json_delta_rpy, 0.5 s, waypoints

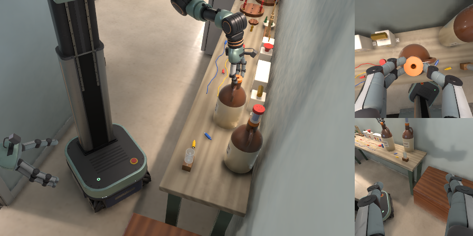R 502 -342 278, 33 81 -49, 93 -36 4, 126, tips 0 -75 146, 12 74 147, -12 74 147. L 493 435 267, 23 15 -96, 43 -90 -4, 31, tips 0 25 145, 12 -23 146, -12 -23 146. Base. Camera 1096 -391 1028, -52 45 -73, 59 81 8

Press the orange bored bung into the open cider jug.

{"right": {"position": {"x": -0.1, "y": 0.6, "z": 0.1}}, "left": {"position": {"x": -1.4, "y": 1.1, "z": -8.3}, "grip": 0.11, "thumb": {"thumb_x": 0.0, "thumb_y": -41.2, "thumb_z": -23.0}, "index": {"index_x": 0.0, "index_y": 33.4, "index_z": -15.6}, "middle": {"middle_x": 0.0, "middle_y": 33.1, "middle_z": -15.1}}, "base": {"forward": 0.0, "left": 0.2, "turn_left": 0.0}}
